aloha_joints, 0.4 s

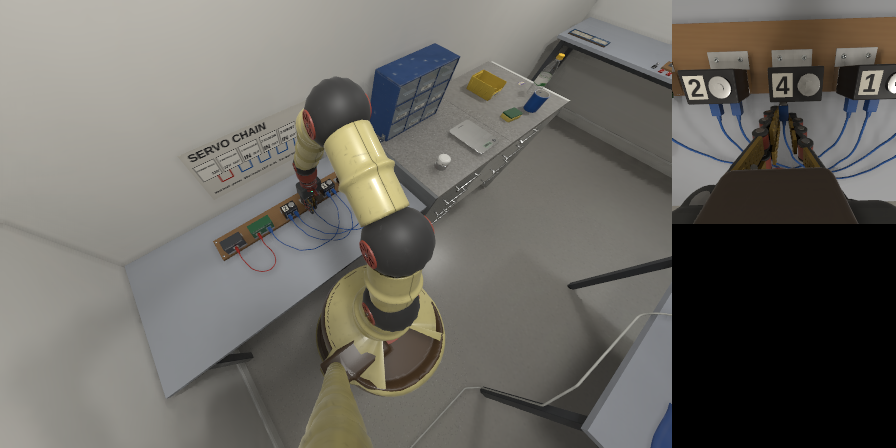R joints 6 17 40 93 0 29 -11, 548 -57 868, 0 0 -100, 8 -100 0, 14. Torso joints 255. Base. Camera 33 155 1728, 39 -26 -88, -55 -84 0
[0.111, 0.296, 0.700, 1.628, -0.003, 0.512, -0.187, 0.11, 0.255, 0.000, 0.000, 0.000]

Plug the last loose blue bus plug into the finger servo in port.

[0.106, 0.326, 0.684, 1.587, -0.002, 0.537, -0.183, 0.00, 0.255, 0.000, 0.000, 0.000]
